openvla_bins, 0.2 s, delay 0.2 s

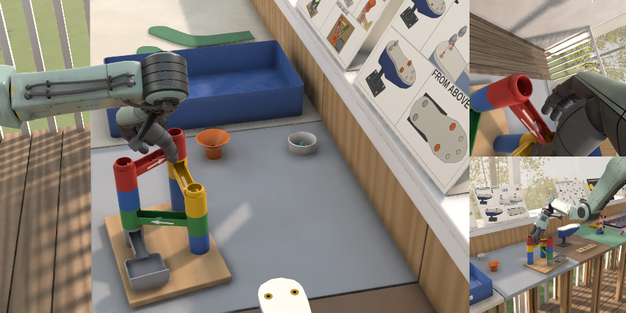R -146 -14 1247, 29 58 76, -76 -35 55, 50, tips 19 21 148, 30 91 150, 8 91 150, -13 48 79. Base. Camera 857, -3 -84 -55

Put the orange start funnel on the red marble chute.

130 96 118 124 157 157 178 128 122 128 128 134 128 128 134 128 128 128 128 128 128 128
